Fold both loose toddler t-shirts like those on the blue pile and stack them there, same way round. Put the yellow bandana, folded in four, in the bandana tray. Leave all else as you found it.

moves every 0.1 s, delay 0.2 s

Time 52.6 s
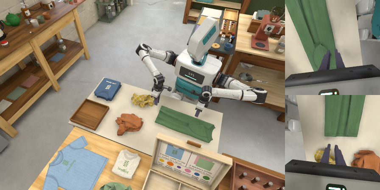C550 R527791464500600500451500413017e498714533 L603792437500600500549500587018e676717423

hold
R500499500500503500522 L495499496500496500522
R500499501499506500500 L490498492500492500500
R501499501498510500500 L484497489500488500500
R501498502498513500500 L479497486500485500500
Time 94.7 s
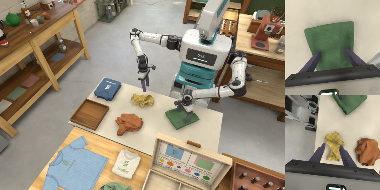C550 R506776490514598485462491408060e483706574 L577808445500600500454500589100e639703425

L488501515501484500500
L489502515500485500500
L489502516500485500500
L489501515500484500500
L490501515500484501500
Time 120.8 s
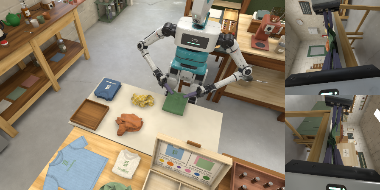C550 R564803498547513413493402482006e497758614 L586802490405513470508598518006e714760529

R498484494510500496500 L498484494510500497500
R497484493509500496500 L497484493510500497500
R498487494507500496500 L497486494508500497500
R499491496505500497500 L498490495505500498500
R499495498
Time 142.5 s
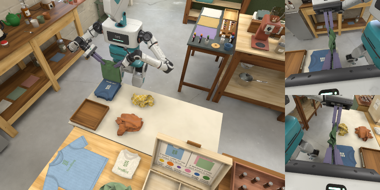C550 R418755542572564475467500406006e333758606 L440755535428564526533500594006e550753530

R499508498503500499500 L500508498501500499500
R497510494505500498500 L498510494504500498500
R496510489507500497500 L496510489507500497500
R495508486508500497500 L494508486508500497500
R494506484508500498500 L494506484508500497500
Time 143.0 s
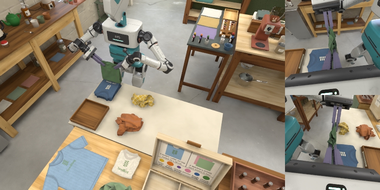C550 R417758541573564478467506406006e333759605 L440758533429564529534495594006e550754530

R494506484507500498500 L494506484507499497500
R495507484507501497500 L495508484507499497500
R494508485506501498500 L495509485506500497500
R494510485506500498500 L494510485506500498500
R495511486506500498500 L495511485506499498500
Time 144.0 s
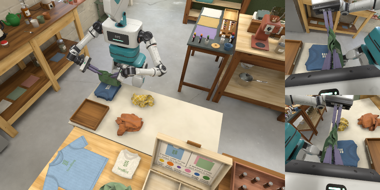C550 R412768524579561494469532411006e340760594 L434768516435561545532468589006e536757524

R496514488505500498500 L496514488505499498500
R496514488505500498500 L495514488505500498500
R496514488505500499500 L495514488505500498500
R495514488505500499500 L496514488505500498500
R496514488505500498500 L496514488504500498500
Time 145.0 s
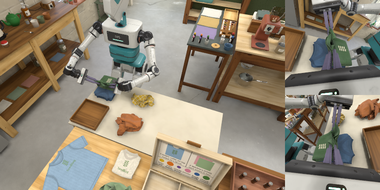C550 R407783512583556504471549418006e349760582 L429783504439556555529451582006e521758521

R497516491505500498500 L496516491504500498500
R497516490504500499500 L497516491504500498500
R497514492503500500500 L498514493503500499500
R498510495502501500500 L498511495502499499500
R499506499 L499506498
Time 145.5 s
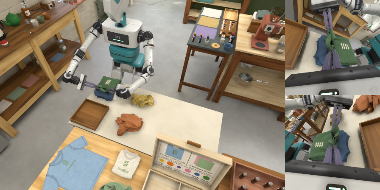C550 R405791506584553509473557423006e356757575 L427791498440553560528443578006e511757519

L500502500500500499500
R500501500
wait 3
R500500500500500500518 L500500499500500500518
hold
hold
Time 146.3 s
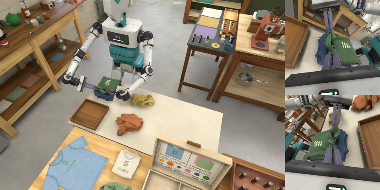C550 R405794505585552510472559424006e357756573 L427794497441553561527442577006e508756519

hold
hold
hold
hold
hold
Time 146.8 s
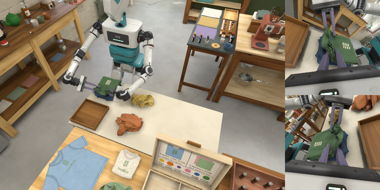C550 R405794505585552510472559424024e357756573 L427794497441553561527442577024e508756519

R499500499
R497500498 L501500497499500501500
R493500496498499500500 L503500492498500501500
R488500494497499501500 L506500487497500501500
R484499493496500502500 L508500485496500501500
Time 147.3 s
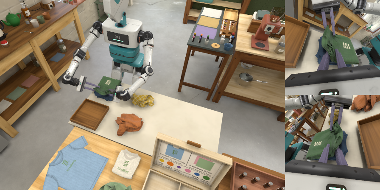C550 R404794504585552509472558424024e358755572 L427794496440553560527443577024e508756519

R482499494495500502500 L510500484495500502500
R481499494494500502500 L510499484494500502500
R482498496493500503500 L511498485493500502500
R482497497493501503500 L512497486493500503500
R482495499492500503500 L513495487491500503500
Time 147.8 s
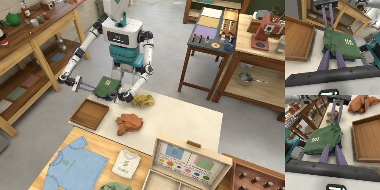C550 R395794501583556505471550418024e357750570 L432794488439556556529451582024e508752517

R483493500490500503500 L513493488490500503500
R484491501489500504500 L513491491490500504500
R487489502490500504500 L511488493490500504500
R491486502490500503500 L509486496490500504500
R493484503490500503500 L508484498491500504500
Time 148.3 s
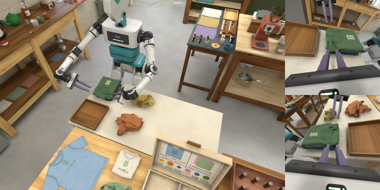C550 R386790501579561494468533411024e349752577 L439790482435561545532468589024e517752517

R495483504492500503500 L506484500492500503500
R497483505493500502500 L505482501493500503500
R498483505493500502500 L505483502494500502500
R498483505494500502500 L505484503494500502500
R499486504496500501500 L503486503495500502500
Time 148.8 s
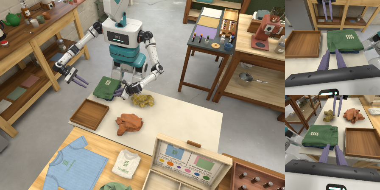C550 R382781503575564484467516407024e341753586 L443781481431564535533485593024e528752520

R500491503497500501500 L502490502497500502500
R500495501 L501495501
hold
hold
hold
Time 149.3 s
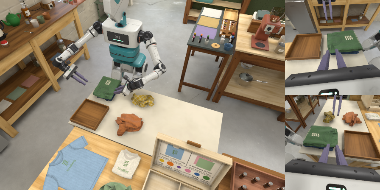C550 R382775504574564479466509406024e338753590 L444776482430564530533492594024e534752521

R504502501500499502518 L497501504499501498518
R509503501501499505500e503502498 L494502508497501495500
R513505502502500508500 L491504513496500493500
R516507503502500510500 L489506516495500491500
R517508502502499512500 L488507517494501489500
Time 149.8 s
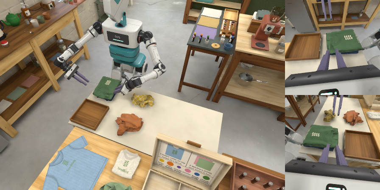C550 R385776504571568481467508406024e339753589 L443776485433568529533493594034e533751521

R517509502503499513500 L488507517494501489500
R516510502503499513500 L489509515494501488500
R515511502503499514500 L489510514494501487500
R516512502502499513500 L487511513494501489500
R517514501502500510500 L487514512494500491500
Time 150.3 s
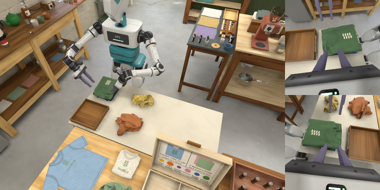C550 R393781506555582485466505406042e341751585 L437780493448582522533495594042e530749519

R516516501501500509500 L489516510495500492500
R513518501501500509500 L490518508495500492500
R508521500501500508500 L493521505496500493500
R503522500501500505500 L498522502497500495500
R501519500 L500519500
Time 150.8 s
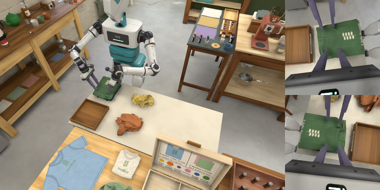C550 R401789507537592488466501406042e346750579 L430788499464592513533499594042e521748516

R500514501500500501500 L500513500
L500507501
R499502500
hold
hold
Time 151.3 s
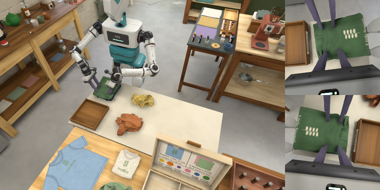C550 R402797507532594488466500406042e347752579 L430796499468594511533500594042e520750517

R499501500
R499500500
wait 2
R500500500500500500497 L500501499500500500497
R500500500500500500508
L500500500
L500500500500500500508
L500500500500500500497
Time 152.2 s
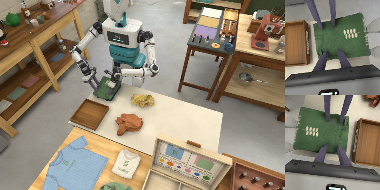C550 R402797507532594488466500406042e347752579 L430797499468594511533500594040e520751517

R499501499500500500497
hold
L500501500500500500497
R500501500500500500497
L500500499500500500497
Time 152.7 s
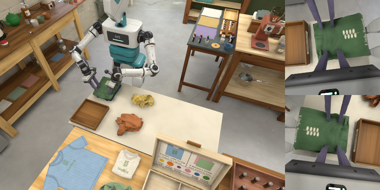C550 R402797507532594489466500406036e347752579 L430796499468594511533500594033e520751517

R500501500500500500497
L499500500500500500497
R500500499500500500497
L500501500500500500497
R500501500500500500497
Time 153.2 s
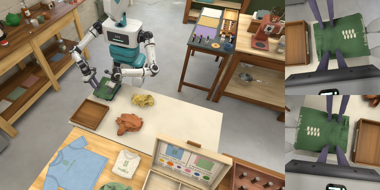C550 R402797507532594489466500406028e347752579 L430796499468594511533500594027e520751517

R500501500 L500500500500500500497
R500501500500500500497
L500500500500500500497
R500500499499500500497 L500501500
L500501500500500500497
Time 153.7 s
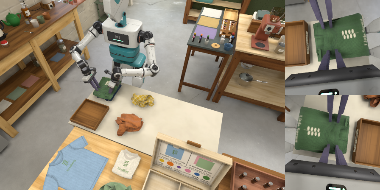C550 R402797507533594489466501406022e347752579 L430796499468594511533500594019e520750517

R500501500500500500497
R500501500 L500500500500500500497
R500501500500500500497
L500501500500500500497
R499501499500500501497
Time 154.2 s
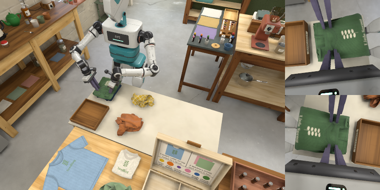C550 R402797507533594489466500406015e347752579 L430796499468594511533500594013e520751517

L500501500500500500497
R500501500500500500497
hold
hold
hold
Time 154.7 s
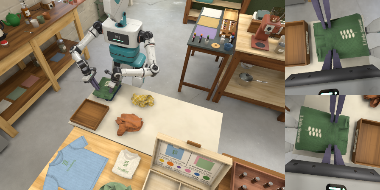C550 R402797507532594489466500406011e347752579 L430797499468594511533500594006e520751517

R500501500500500500497 L500500499500500500497
R499501500500500500507
R499501499500500500497 L500500500
hold
hold
R500500500500500501507 L500501500500500500507
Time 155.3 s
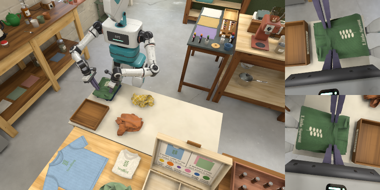C550 R402797507533594489467500406008e347752579 L430796499468594511533500594004e520751517

R500500500500500501497
hold
hold
R500501500500500500497 L500500500500500499507
hold
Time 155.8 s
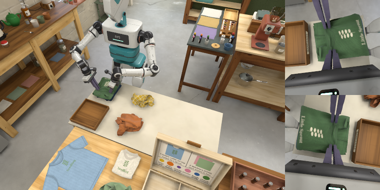C550 R402797507532594489467500406007e347752579 L430797499468594511533500594005e520751517

hold
hold
R499497499 L500496499
R499492498500500500507 L499492498
R499490497 L499490497e498499500
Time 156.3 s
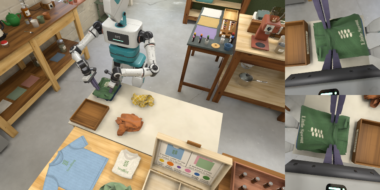C550 R402797507532594489467500406005e347752579 L430796499468594511533500594005e519750517

R499490498500500500507 L499490498
R500494499 L500494499
hold
L500500500
hold
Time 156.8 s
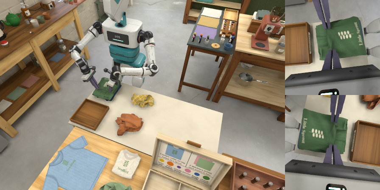C550 R402793506532594489467500406005e347750578 L429792498469594511533500594005e518749517

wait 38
R499500498 L500500498
R498500496 L499501496
R498502494 L498502494
R498503492 L498503492
R499504492 L499504492
R499505493 L499505493
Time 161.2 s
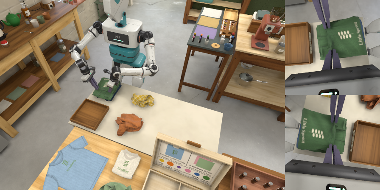C550 R401793504532594489467501406005e348750577 L429793497469594511533500594005e517749516

R499505496 L499505495
R499504497 L499504497
hold
hold
R500501500
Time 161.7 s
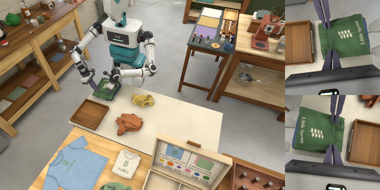C550 R401795501532594489467500406005e350750575 L428795494468594511533500594005e516749516

hold
hold
hold
R500500500500500500518 L500501500500500500519
hold
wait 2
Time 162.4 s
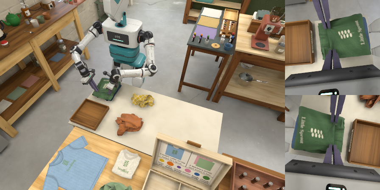C550 R401795501532594489467500406005e350750575 L428795494468594511533500594005e516749516

hold
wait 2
R498500495 L499500495
R496500489 L497500489
R495500483 L494500483
R493500479 L493499479
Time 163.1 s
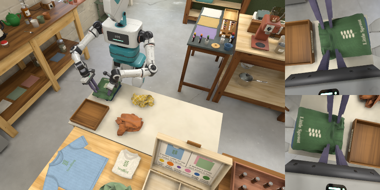C550 R400795500532594489467500406023e350749575 L428795493469594511533500594024e516749516

R492498477 L492498477
R492496479499501500500 L494496478499500501500
R491489488498501500500 L500489483499500502500
R489482497497500500500 L506482488499500502500
R488478501 L510479492499500502500
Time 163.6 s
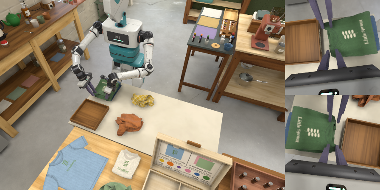C550 R397795489533594489466501406023e356745569 L425794482468594511534500594024e508745515

R488478502498500499500 L511478493499500502500
R488478503 L511478493499500501500
R488480504499500499500e494495502 L511479495499500501500
R491484503 L509483497
R494489502 L507489498
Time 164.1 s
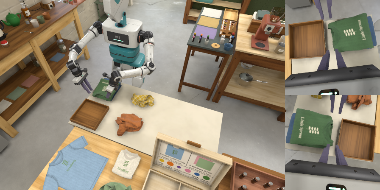C550 R390784489534593485466497406023e352740570 L430783477465593510534502594024e511741513

R497493501 L503494499
hold
hold
hold
R504503503500500500526 L498503505500500500526
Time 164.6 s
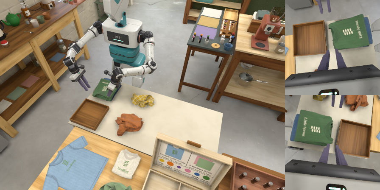C550 R388778490534593485466497406023e351739571 L433778476464593509533503594024e514738513

R509506507 L497506511
R514509512 L495509518
R517510515 L494511522
R519511516 L493512524
R519512516 L493512525
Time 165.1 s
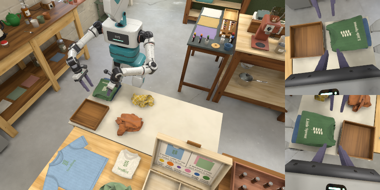C550 R392781494534593485466497406049e349741573 L431781482464593509533504594045e515740514

R518513516 L494513524
R517515516 L495515523
R513519514 L497519519
R508522511 L500522513
R504519507 L501520508
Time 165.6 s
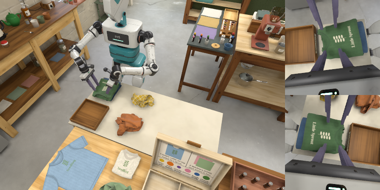C550 R402788503534593484466497406049e347748577 L428788495464593509533504594050e518746516

R502514504 L501515504
R500508501 L501508502
hold
hold
L500501500
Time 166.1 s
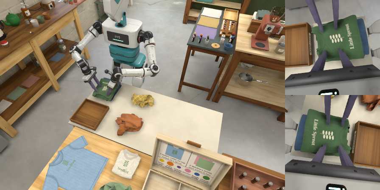C550 R403796506534593485466497406049e347753580 L428796498464593509533504594050e520751517

hold
R500500501 L500501501
R501500503 L501501503
R502501505 L502501505
R503501507 L503501507
R503500509 L503501509
R503500510 L503501510
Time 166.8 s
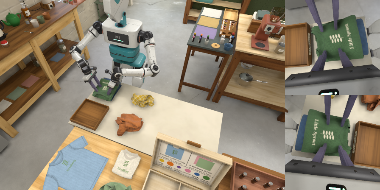C550 R404796506534593485466497406049e346753581 L428796498464593509533503594050e521751518

R503500510 L503501510e505506503
R503500510 L503501510
R503500509 L503500509
R502501507 L502500508
R502501504 L502501505
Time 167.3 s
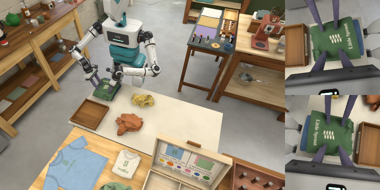C550 R405796511534593484466497406049e344755584 L430796503464593509533504594050e523753519

R501500502 L501501503
hold
hold
hold
hold
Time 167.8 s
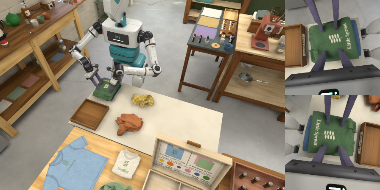C550 R406796514534593485466497406049e343755585 L431796506464593509533503594050e524753519

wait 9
R501500503 L501501504
R502500505 L503501508
R502501507 L504501510
R502501506 L503500510
R501500504
L501501502
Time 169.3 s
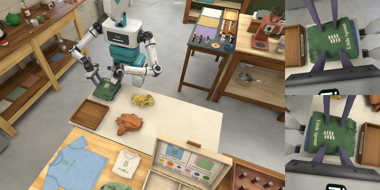C550 R407796516534593485466497406049e343755586 L432796509464593509533504594050e526754520

hold
hold
hold
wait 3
R499493500 L500494500
R498486500499500500500 L501486499
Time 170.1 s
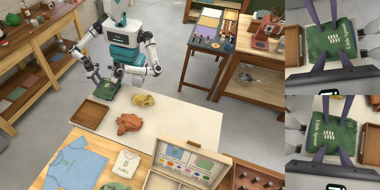C550 R407796517534593485466497406049e343755586 L432796510464593509533503594050e527754520

R496478500497500502500 L503478498497500501500
R494474498496500503500 L504473494494500501500
R489473493493500504500 L504473486491500502500
R483475488491500506500 L504474479489499502500
R479476485491501506500 L505475476489499502500
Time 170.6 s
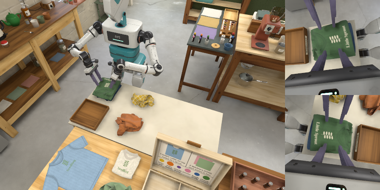C550 R405786516532593480466491406049e341752585 L433786508463593504533509594050e527750518

R479476484491501505500 L506476474490500501500
R479477484492500504500e496491501 L506477473492500501500
R479477484493500504500e497492500 L505478473493499501500
R478477484494501504500 L505478474492499501500
R479478485494501504500 L506478475492500501500
